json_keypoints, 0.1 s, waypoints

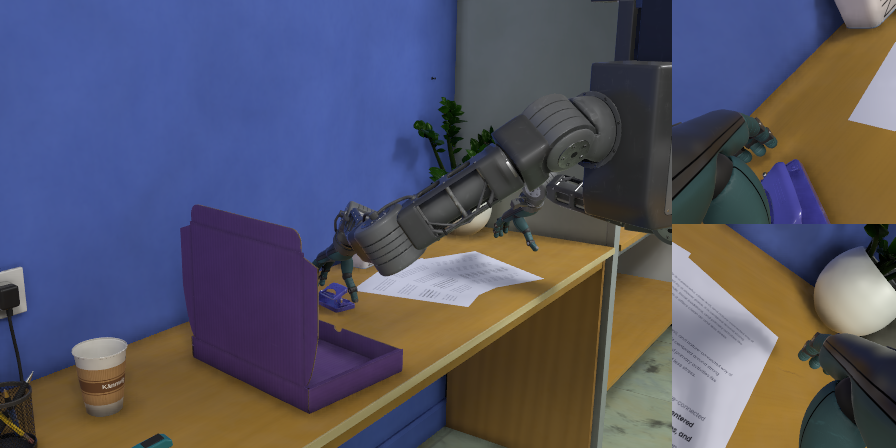R 660 -250 803, -2 -16 -99, 100 -8 -1, 96, tips 16 -36 106, 21 129 107, 4 130 108, -13 131 104. L 619 338 781, 0 0 -100, -99 -11 0, 96, tips 15 24 116, 21 -118 117, 4 -118 118, -13 -118 114. Base. Camera -901 1185 1374, 85 -47 -24, -49 -87 -1
{"right": {"points": [661.7, -230.8, 921.4, 601.8, -245.8, 803.3, 717.4, -254.8, 802.7], "thumb": [15.5, -36.1, 106.2], "index": [20.7, 129.5, 107.2], "middle": [4.2, 130.2, 108.2], "ring": [-12.8, 130.6, 104.1]}, "left": {"points": [618.4, 337.9, 900.9, 561.1, 332.1, 780.7, 676.4, 344.8, 781.1], "thumb": [15.0, 24.1, 116.1], "index": [21.1, -117.5, 117.0], "middle": [4.4, -118.3, 118.0], "ring": [-12.6, -118.3, 114.3]}, "base": [0.0, 0.0, 0.000]}

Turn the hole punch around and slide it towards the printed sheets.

{"right": {"points": [661.5, -230.5, 921.4, 602.0, -246.1, 803.2, 717.3, -254.1, 802.8], "thumb": [14.8, -36.1, 106.5], "middle": [4.2, 130.2, 108.1], "ring": [-12.7, 131.3, 104.8]}, "left": {"points": [618.4, 337.8, 890.9, 561.1, 332.1, 770.7, 676.4, 344.8, 771.0], "thumb": [14.7, 23.7, 116.1], "index": [21.0, -117.5, 117.3], "middle": [4.4, -118.4, 117.9], "ring": [-12.5, -118.7, 114.0]}}
